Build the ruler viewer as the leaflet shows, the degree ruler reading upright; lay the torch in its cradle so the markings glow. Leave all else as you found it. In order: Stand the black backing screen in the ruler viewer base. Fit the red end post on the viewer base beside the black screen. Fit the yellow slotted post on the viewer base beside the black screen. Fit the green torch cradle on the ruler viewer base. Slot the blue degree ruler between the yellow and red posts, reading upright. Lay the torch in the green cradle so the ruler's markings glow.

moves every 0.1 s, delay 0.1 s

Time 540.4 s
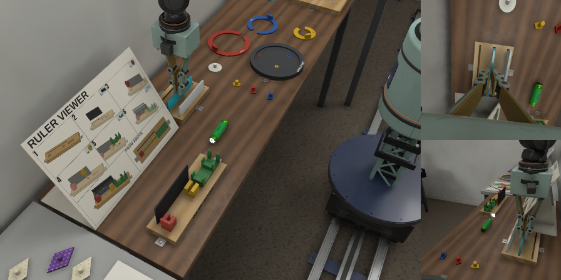C549 R474736513500600500587500452004e557568524

R502462497
R504450492
R509448478
R513458463
R515475450
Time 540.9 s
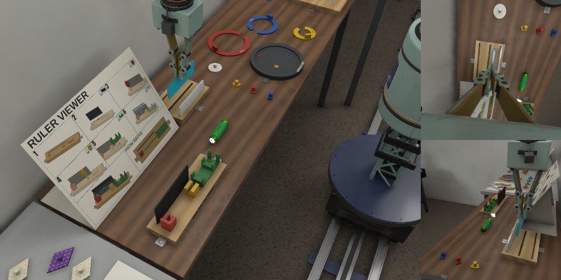C549 R478713504499600500587501451004e569554520

R515488442
R510496438
R506497436
R502496436
R500497437
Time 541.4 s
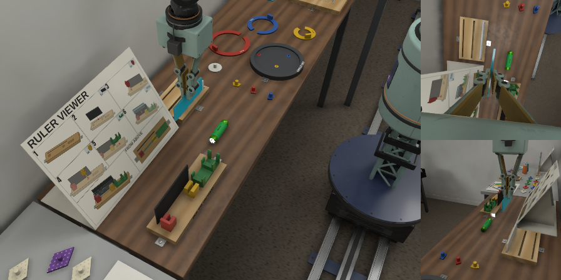C549 R483708471500600501587500451004e574554501

R499496438
R497496437
R496496437
R496497437
R496500437498499501500
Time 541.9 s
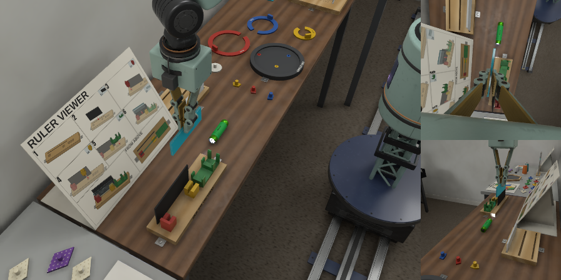C549 R483706437501600501587500451004e574563482

R496504438
R496511444
R497518451
R498526464
R498530479
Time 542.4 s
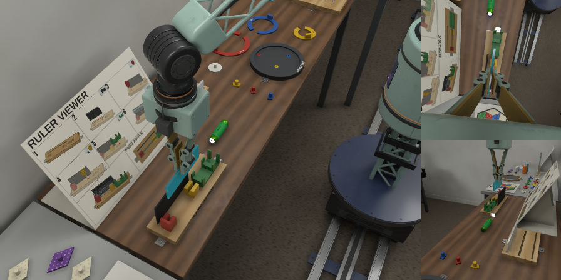C549 R482711410501600502588500452004e572575467

R498525491
R499516498
R500507501
hold
hold
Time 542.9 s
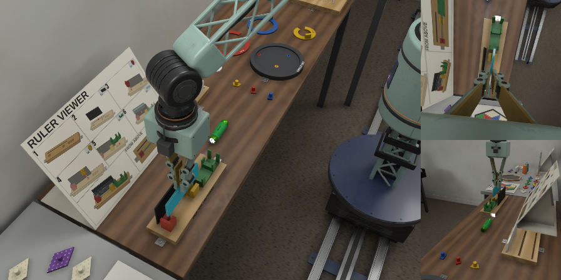C549 R482721406500600500588500452004e570582463

hold
hold
R499504500
R499508499500500501500
R499510499
R499508499
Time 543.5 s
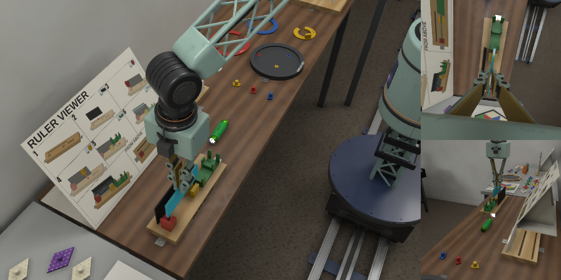C549 R481722406500600500588500452004e570583463

R499508499
R499510498
R499510499
R500510500
R500509500
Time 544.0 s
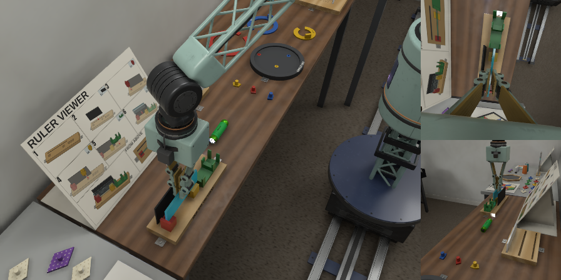C549 R481727406499600500588500452004e569586462

R500509500
hold
hold
R500503500
hold
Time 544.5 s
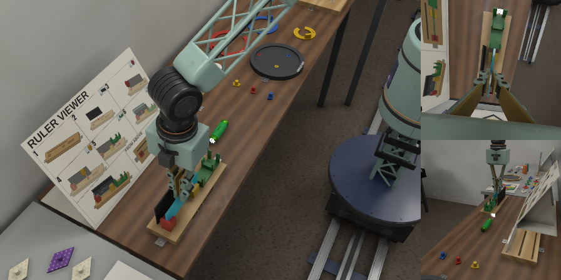C549 R481730406499600500588501452004e568588461

R500503500500500500510
R500503500500500500507
hold
hold
R500497500
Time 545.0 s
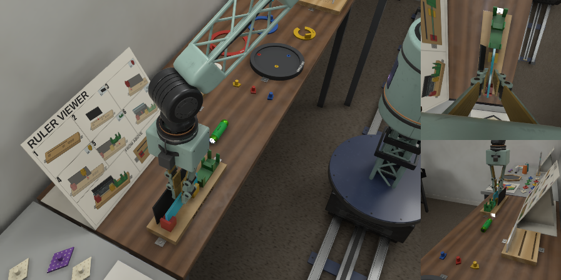C549 R481731406499600500588500452013e568588461

R500492500
R501483501
R505472505
R512467512500500500531
R523478525
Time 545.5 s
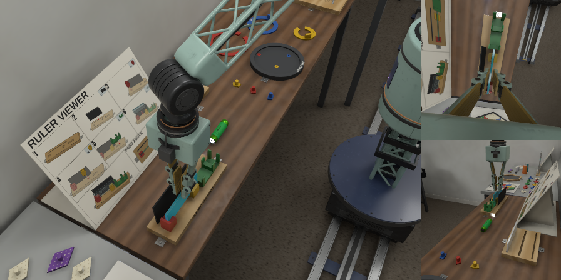C549 R482724407499600500588501452013e570583463

R531494537
R531504547
R526506553501500498500
R520507557
R515508557
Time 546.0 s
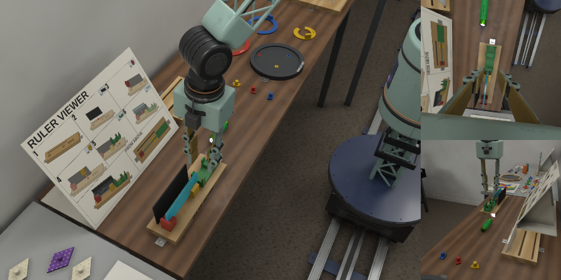C549 R496720428498600499588502452044e578563475

R513508558501499498500
R512510558
R511512557
R510514552
R508517542
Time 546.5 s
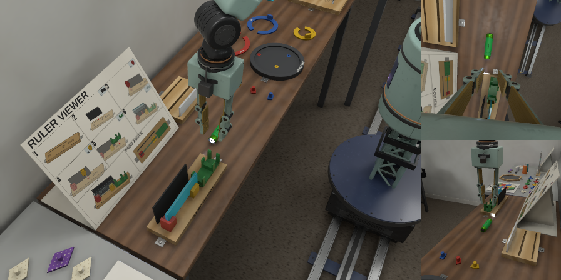C549 R503726462499600498588500453044e576553495

R506518530502500499500
R503516517
R501513508
hold
R500502500
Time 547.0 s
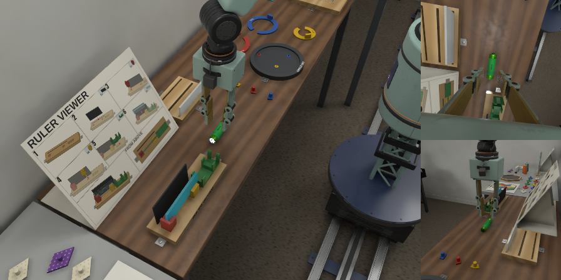C549 R505734473500600499588500453044e573556498

hold
hold
R500507500
R501514500
R501522500
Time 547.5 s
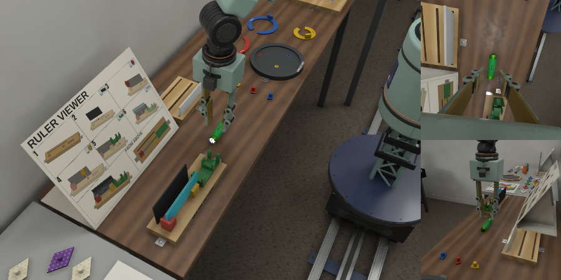C549 R505736473500600500588500453044e571558497

R500524500
R500520500
R500512500500500500460
R500504500500500500460
R500502500500500500460
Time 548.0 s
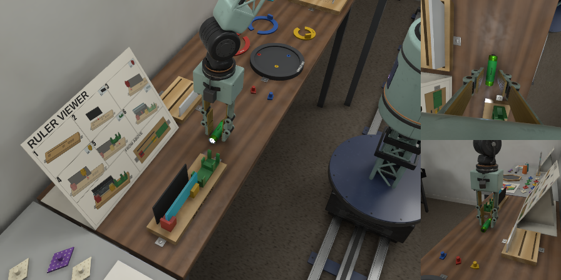C549 R505745473500600500588500453044e568563496

hold
R500500500500500501466
hold
hold
hold
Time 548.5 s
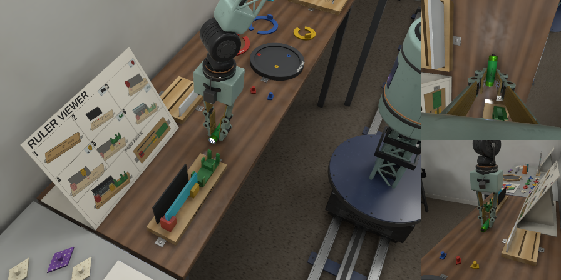C549 R505746473500600500588500453026e568563496

R500498500
R500490500
R499479498
R497465488
R493455475
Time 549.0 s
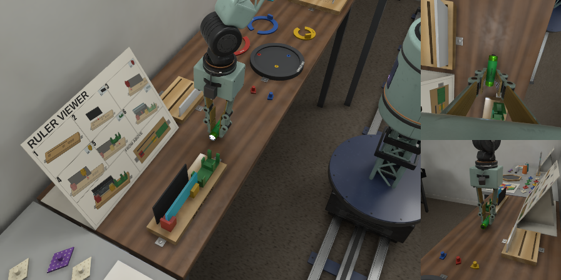C549 R504737471499600499588501453026e572558496

R490460459
R486473447
R485487441500501499500
R485493441
R487499448
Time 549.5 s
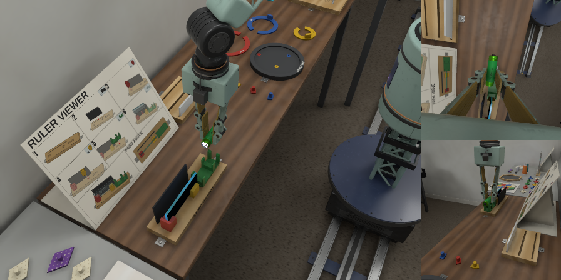C549 R498723444501600502588500452026e576560482

R490505459
R493509476
R497511490
R499508498
R500503501
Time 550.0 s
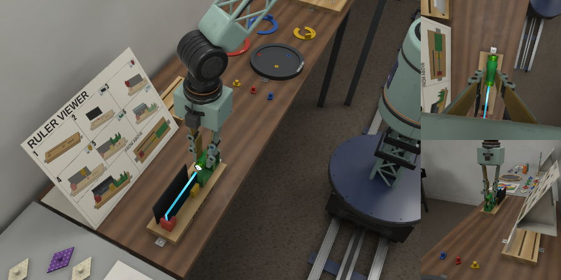C549 R495727432500600500588500452026e574566476

hold
hold
R500502498
R499503496
R499505496500501501500
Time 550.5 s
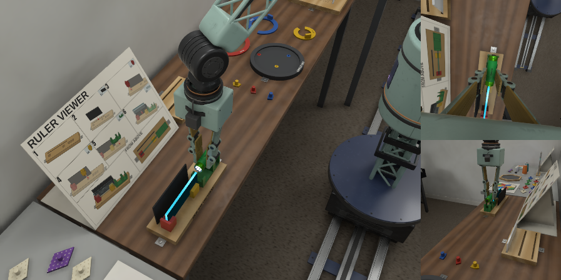C549 R495728432500600500588500452026e574567475

R499506498
R499508499
R499509500
R500510500
R500509500
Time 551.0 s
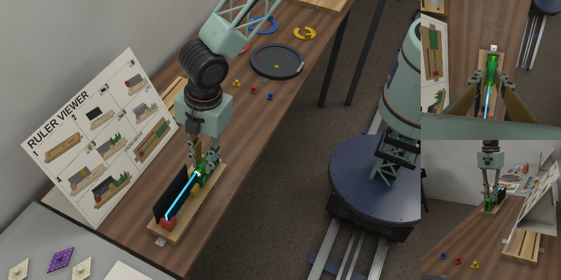C549 R495732431500600500587500451026e573569474

R500508500
R500506500
R500503500
hold
hold
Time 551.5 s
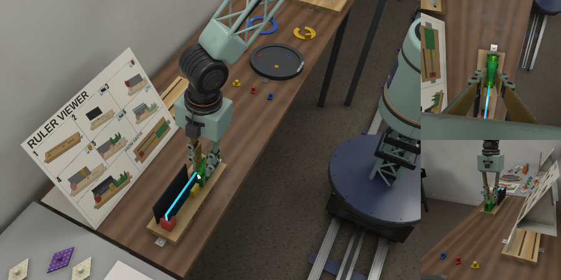C549 R495735431500600500587500452026e572571474

R500502500500500500513
hold
hold
hold
hold
hold
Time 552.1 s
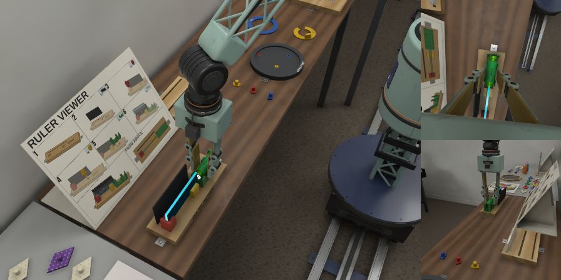C549 R495735431500600500587500452039e572571474

R500496500
R500489500
R501475500
R502461501
R509452504
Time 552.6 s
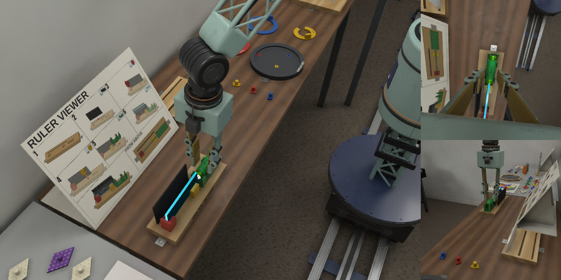C549 R495728431499600500587501452039e574568475

R517453507
R523461509
R524472510
R520483508
R514490506
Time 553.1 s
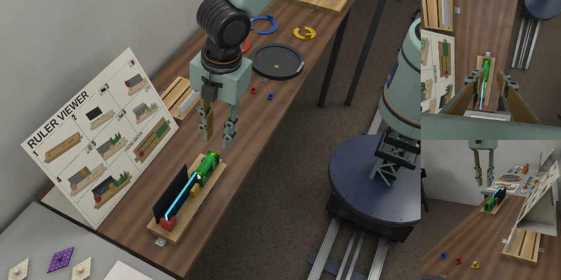C549 R505707435498600499587501452039e586550481

R508495503
hold
hold
hold
hold
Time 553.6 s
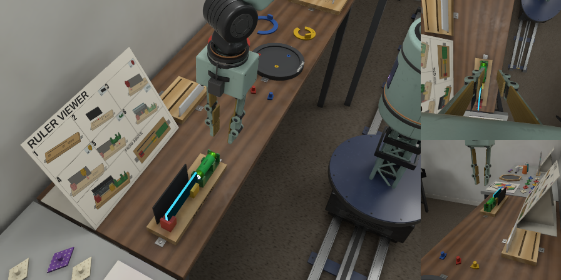C549 R508705437499600500587501452039e589547482

hold
hold
hold
hold
hold
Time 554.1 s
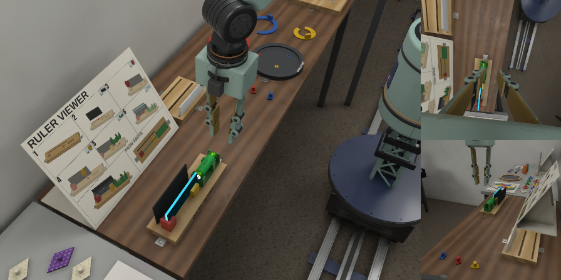C549 R508705437500600500587500452039e589547482

hold
hold
hold
hold
hold
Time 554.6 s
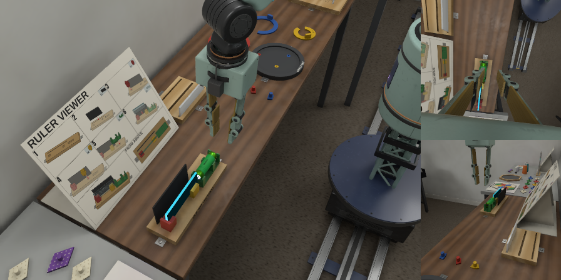C549 R508705437500600500587500452039e589547482

done
